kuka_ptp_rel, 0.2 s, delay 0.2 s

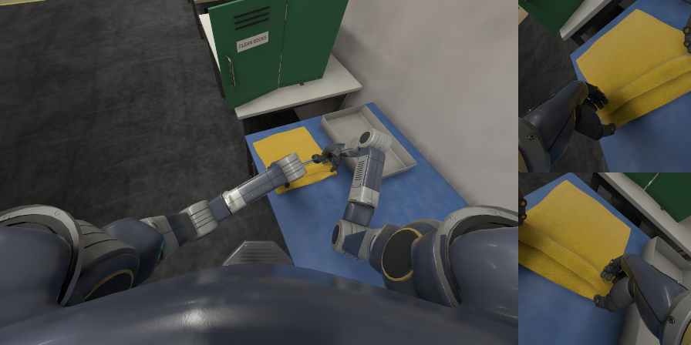R joints 30 21 -10 83 21 -86 -36, 479 -302 65, -24 0 -97, 92 32 -23, 38, tips 15 20 124, 21 73 125, 4 74 125, -12 73 121, -27 77 110. L joints -24 28 -39 77 -5 -91 81, 408 -102 64, -19 -16 -97, -92 -32 23, 41, tips 15 -18 125, 21 -76 126, 4 -72 126, -12 -73 122, -28 -91 109. Torso joints 673. Base. Head 0 62. Camera 98 -1 715, 47 0 -88, 0 -100 0

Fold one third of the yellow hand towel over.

R: PTP_REL {A1 1.48, A2 -3.15, A3 1.38, A4 1.50, A5 3.42, A6 3.57, A7 -3.98}
R: GRIP(27.7)
R: SET_thumb({thumb_x 0.5, thumb_y 4.7, thumb_z -1.0})
R: SET_index({index_x 0.0, index_y -3.6, index_z -0.5})
R: SET_middle({middle_x 0.0, middle_y -1.0, middle_z -0.5})
R: SET_ring({ring_x 0.0, ring_y -1.5, ring_z 0.0})
R: SET_little({little_x 0.0, little_y -4.3, little_z 0.0})
L: PTP_REL {A1 -0.83, A2 -1.45, A3 -2.03, A4 0.08, A5 -4.98, A6 0.94, A7 2.73}
L: GRIP(27.9)
L: SET_thumb({thumb_x 0.1, thumb_y -3.1, thumb_z 0.0})
L: SET_index({index_x 0.0, index_y 2.4, index_z 0.0})
L: SET_middle({middle_x 0.0, middle_y 1.9, middle_z 0.0})
L: SET_ring({ring_x 0.0, ring_y 1.3, ring_z 0.0})
